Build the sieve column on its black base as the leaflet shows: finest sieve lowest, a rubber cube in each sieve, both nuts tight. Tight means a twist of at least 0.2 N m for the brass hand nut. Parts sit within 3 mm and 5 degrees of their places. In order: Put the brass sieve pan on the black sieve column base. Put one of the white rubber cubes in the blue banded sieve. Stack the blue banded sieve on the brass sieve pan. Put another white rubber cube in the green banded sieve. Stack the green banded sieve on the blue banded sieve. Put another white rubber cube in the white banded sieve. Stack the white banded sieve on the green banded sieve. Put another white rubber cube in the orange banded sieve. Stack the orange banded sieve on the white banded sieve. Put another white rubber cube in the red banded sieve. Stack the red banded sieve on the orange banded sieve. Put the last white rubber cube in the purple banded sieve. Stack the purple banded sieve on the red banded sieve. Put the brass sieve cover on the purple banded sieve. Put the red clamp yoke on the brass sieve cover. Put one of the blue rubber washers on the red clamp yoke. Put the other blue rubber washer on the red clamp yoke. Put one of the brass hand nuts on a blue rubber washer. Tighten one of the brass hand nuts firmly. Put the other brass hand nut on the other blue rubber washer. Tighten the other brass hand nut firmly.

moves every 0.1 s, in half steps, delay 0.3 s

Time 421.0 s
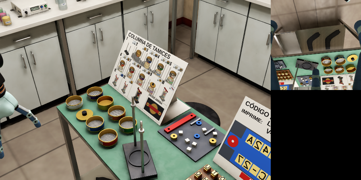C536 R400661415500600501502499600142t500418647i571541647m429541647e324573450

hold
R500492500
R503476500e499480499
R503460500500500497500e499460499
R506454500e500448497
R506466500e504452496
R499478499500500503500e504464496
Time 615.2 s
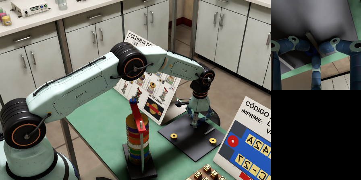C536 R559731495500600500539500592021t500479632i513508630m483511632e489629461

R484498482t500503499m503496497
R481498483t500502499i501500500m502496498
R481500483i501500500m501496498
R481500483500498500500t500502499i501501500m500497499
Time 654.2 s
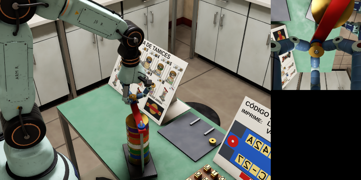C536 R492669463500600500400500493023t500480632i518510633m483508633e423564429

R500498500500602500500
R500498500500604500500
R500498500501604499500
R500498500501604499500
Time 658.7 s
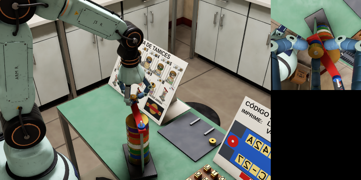C536 R492670463500600500582500443033t500476633i521512633m479512633e423564429

R500500500499396501500
R500500500499396501500
R500500500500396500500
R500500500500396500500
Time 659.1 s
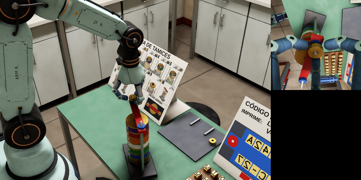C536 R492670463500600500600500507033t500476633i521512633m479512633e423563429

R500500500497396500500
R500500500497396500500
R500500500500396500500
R500500500500398500500
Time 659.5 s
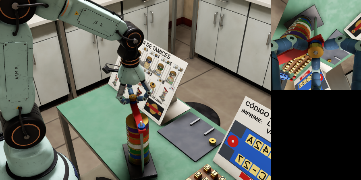C536 R492670463500600500566500576033t500476633i521512633m479512633e423563429

R500500500499396501500
R500500500499396501500
R500500500500396500500
R500500500500396500500
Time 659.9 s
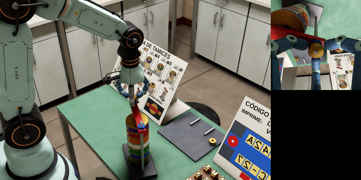C536 R492670463500600500484500599033t500476633i521512633m479512633e423564429

R500500500499396499500t500505500i495497500m505497500
R500500500499398499500
R500500500499396501500t500504500i495497500m505497500
R500500500499396501500t500504500i499499500m505497500
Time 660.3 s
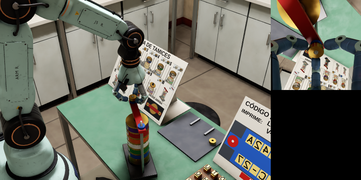C536 R492670463500600500425500566032t500476633i521512633m479512633e423564429

R500500500500410500500t500501499i496498498m504498498
R500500500500484500500t500505495i489493492m511495492
R500500500500564500500t500510492i483489486m517492486
R501500499501600499500t500512491i482489485m518491485
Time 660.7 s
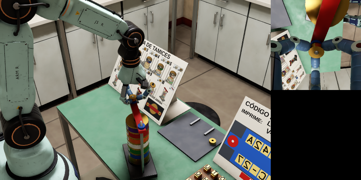C536 R492670463500600500401500489022t500481633i517510634m483508634e423564429

R501498499501608499500t500511493i482491486m517492487
R500496500500608500500i482491487
R500496500500608500500
R499496499501606499500
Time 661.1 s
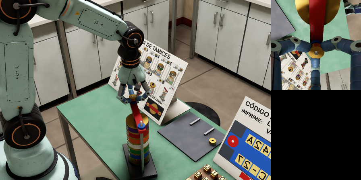C536 R492670463500600500412500548019t500482631i516509632m485508631e423564429

R499496499501608499500
R500496500501608499500
R500496500500608500500
R499496501503606500500
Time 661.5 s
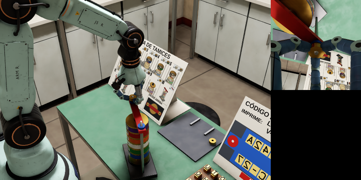C536 R492670463500600500464500593019t500482631i516509632m485507631e423564429

R499496501503608500500
R499496501500606500500
R499496501500606500500
R499496501501608499500
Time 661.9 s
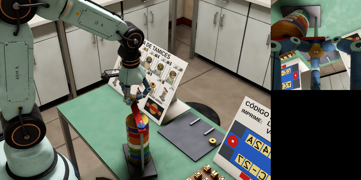C536 R492670462500600500553500585019t500482631i516509632m485507631e423564429

R500496503501608499500
R500496503500608500500
R500496503500606500500
R500496503501606499500
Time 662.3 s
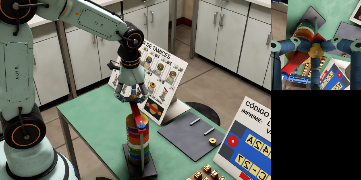C536 R492670462500600500595500530019t500482631i516509632m485507631e423564429

R500496503501606499500
R503496503501608499500
R503496503500602500500
R503496503500564500500
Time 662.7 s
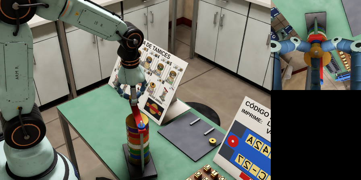C536 R492670462500600500588500453019t500482631i516508632m485508632e423564429

hold
Ri480494487
hold
R501496501499506499500
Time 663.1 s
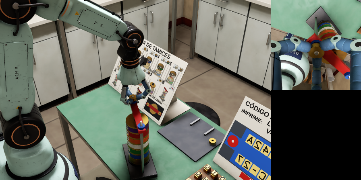C536 R492670463500600500548500412019t500482631i517506632m486511632e423564429

R500496500500534500500
R500496500501564499500i481496488m516488487
R500496500500578500500
R500496500500574500500i480500487m514484486
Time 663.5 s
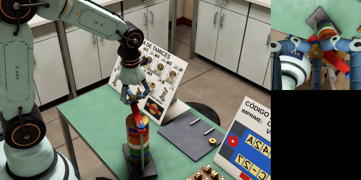C536 R492670463500600500543500410019t500483631i516506632m486511632e424564429

R500496500500548500500
Rt500509494i479502487m512481486
hold
Ri478504487m511480486
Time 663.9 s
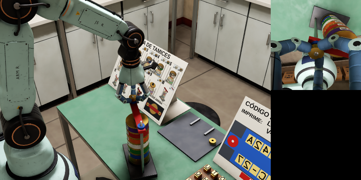C536 R492670463500600500492500400019t500483631i517502631m488514632e424564429

hold
R499496499i478505487m511479486
R499496499501514499500
R499496499501538499500i478505487m511478485
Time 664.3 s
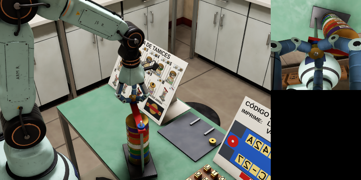C536 R492670463500600500489500401019t500483631i516503631m488514632e424564429

R497496500500540500500
R497496500500522500500
Ri477506487m511477485
hold
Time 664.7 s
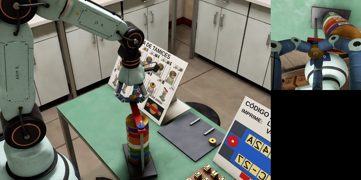C536 R492670463500600500471500404019t500483631i516503631m487513632e424564429

hold
R499496501500518500500i478506488m510476485
R499496501500532500500
R499496501499524499500
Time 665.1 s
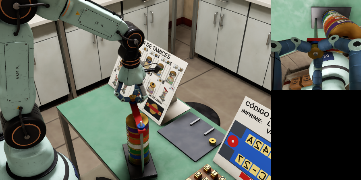C536 R492670463500600500469500405019t500483631i516503631m486513632e423564429

hold
hold
R499496501500504500500t500507496i483503491m512483488
Rt500503498i494500497m504494497
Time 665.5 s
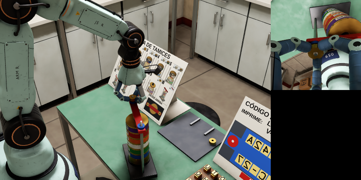C536 R492670462500600500457500410019t500483631i516503632m485512632e424564429

Rt500499500i501501500m499500500
Rt500497500i502502500m497501500
Rt500495500i503504500m495501500
Rt500491501i507508500m492501500
Rt500494501i507509500m493501500
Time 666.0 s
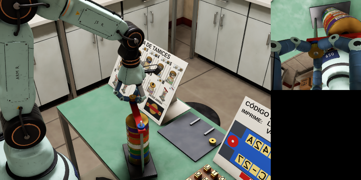C536 R492670463500600500456500410023t500481632i519503632m485514633e424564429

Ri503507500m496500500
Ri500503500m499499500
hold
R500500500500492500500i499500500
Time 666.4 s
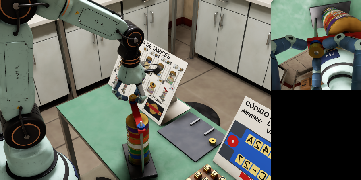C536 R492670463500600500455500411037t500474632i524510632m478515633e423564429

R500500500500454500500
R500500500500414500500
R500500500500394500500
R500500500499390501500
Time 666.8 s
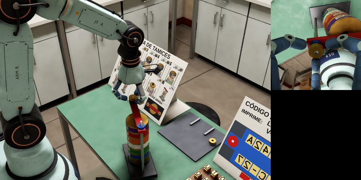C536 R492670463500600500461500408038t500473633i524513632m477514633e423564429

R500500500499388501500
R500500500500390500500
R500500500500390500500
R499500499499390501500
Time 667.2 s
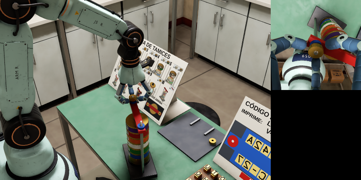C536 R492670463500600500528500404038t500473633i524513632m477514633e423564429

R500500500499390501500
R503496500500398500500
R506474500500432500500
R514452499500468500500
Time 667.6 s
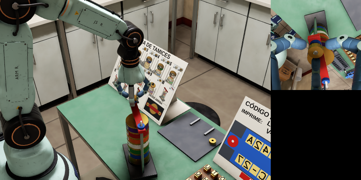C536 R492670463500600500590500456038t500473633i524513632m477514633e423564429

R535450500500478500500
R555462501499470501500
R567476501499464501500
R572490500499462499500
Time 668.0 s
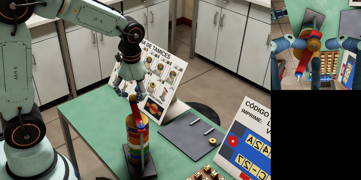C536 R494663463500600501600500509038t500473633i524513632m477514633e423563429

R572512500499464499500
R574534502500464500500
R577558502500464500500
R575574500500466497500
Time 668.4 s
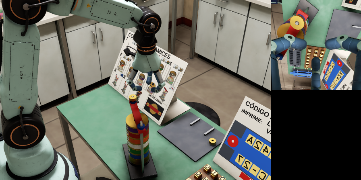C536 R509659463500600500594500535038t500473633i524513632m477514633e434566433

R571582502500468497500
R568584502501468499500
R569584501500468500500
R572582500499468499500
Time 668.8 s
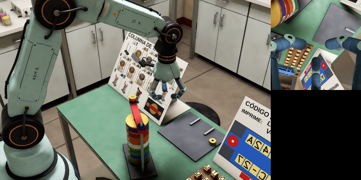C536 R525673463499600500581500559038t500473633i524513632m477514633e452574438

R575582503500466497500
R577580502500464497500
R578578500501464499500
R577578502501464499500
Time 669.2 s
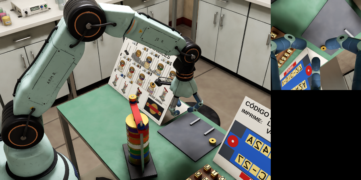C536 R540691463499600500564501577038t500473633i524513632m477514633e469588442

R577578502500466497500
R574574502500468497500
R562564502500472497500
R547550502501478499500
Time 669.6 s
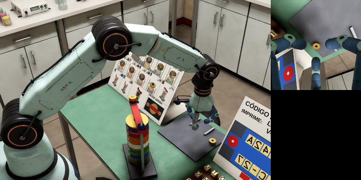C536 R557708464499600500541501591038t500473633i524513632m477514633e485606444

R526528501501488499500
hold
R501498501500500497500
hold
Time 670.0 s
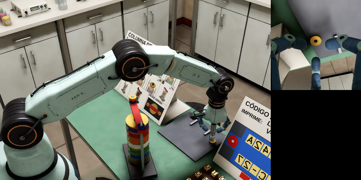C536 R569721464499600500523500597038t500473633i524513632m477514633e493622444

R500504500
R499520501
R497534503
R499536501
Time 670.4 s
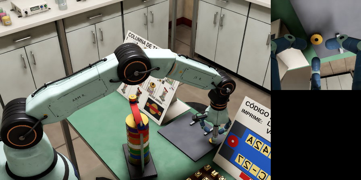C536 R569721464500600500522500597038t500473633i524513632m477514633e492621444

R500530500
R500524500
R500518500
R500512500
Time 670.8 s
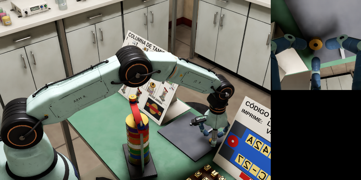C536 R569728464500600500522500597038t500473633i524513632m477514633e494625445

hold
hold
Rt500505500i496498500m504497500
hold
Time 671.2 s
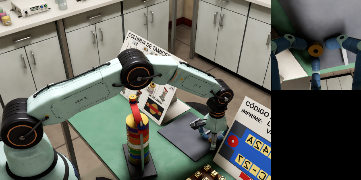C536 R569731464500600500522500597038t500473633i524513632m477514633e494627445

Ri496498500m504497500
Rt500503500i496498500m505498500
Ri496498500m505498500
Rt500503500i496498500m505498500
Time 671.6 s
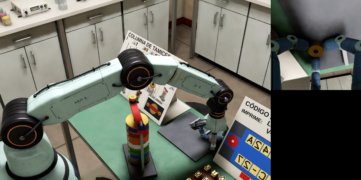C536 R569731464500600500522500597029t500478633i520511632m480511633e494627445

Rt500504500i496498500m502499500
Rt500500499i499499499m502499498
Rt500502498i495497497m506497496
Rt500504496i492496494m509495494
Rt500504497i494497496m506496496
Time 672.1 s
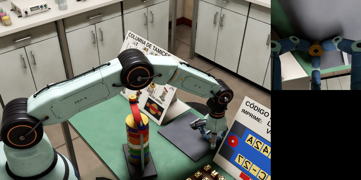C536 R569731464500600500522500597023t500480633i517510633m484510633e494627445

Rt500503498
R500498500
R500490500
R500480500m506498497
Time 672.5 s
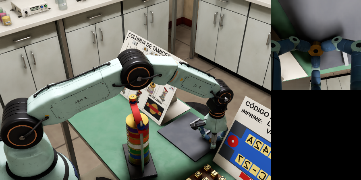C536 R569731464500600500522500597021t500480632i517509632m485508632e494627445

R499462499500498500500
R493446496500496500500
R477436487500484500500
R459436479500472500500
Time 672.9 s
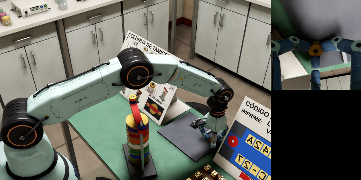C536 R569728464500600500522500598021t500480632i517509632m485508632e493624445

R451438474499466501500
R449442473499464501500t500504498i493497496m507497496
R448446472499462501500t500505497i492496495m508496495
R448446472499462501500
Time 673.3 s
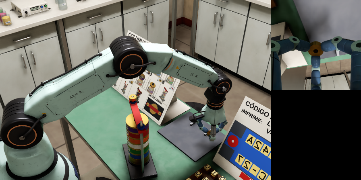C536 R563715461501600500508500600021t500480632i517509632m485509632e486608442

R449446473500464503500
R449444473500464503500
R449446473499464501500
R448446472499464501500
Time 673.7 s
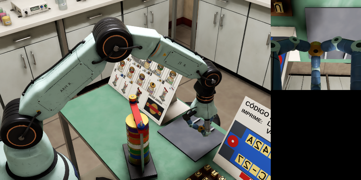C536 R552702455501600500480500598021t500481632i516509631m485508632e476593438

R448448472499464501500
R449446473499464501500
R448446472499464501500
R448446472500464503500
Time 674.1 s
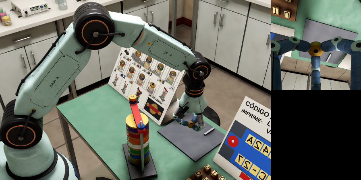C536 R541691449501600500454500589021t500481632i516509631m485508632e464582434

R448446472500464503500
R449446473499462501500
R449448473499464501500
R446448473499464501500
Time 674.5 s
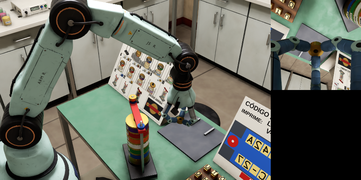C536 R529679443500600501431500573021t500481631i516509631m485508632e451573430

R442452472499464501500
R439456472499464501500
R433462472499464501500
R432470474500464503500
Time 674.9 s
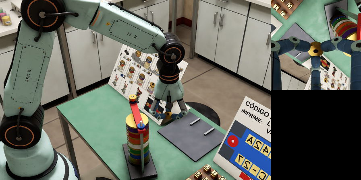C536 R518667437500600500414500551021t500481631i516509631m485508632e436566427

R441478479500470503500
R452484484499478501500
R473492492499488501500t500504498i493497496m507497496
Rt500503499i494497497m505497497
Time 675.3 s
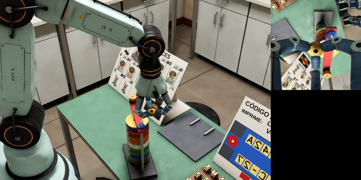C536 R504660431500600501403500526021t500481631i516509631m485508632e421563425

hold
hold
Rm506498497
hold
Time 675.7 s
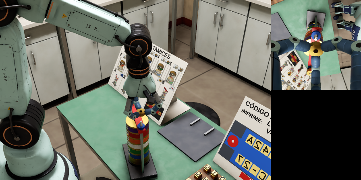C536 R499658429500600500402500518021t500480632i516509631m485508632e417562425

R499508501
R497522503
R497530503
R497528503
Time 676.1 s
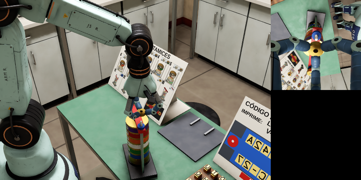C536 R499658429500600500402500519021t500480632i517509632m485508632e418563425

R499522501
R500516500
R500512500
hold
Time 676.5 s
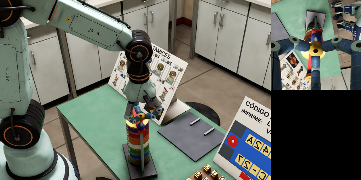C536 R498664430499600500402499519021t500480632i517509632m485508632e420563425

hold
hold
R500510500
R500518500500506500500
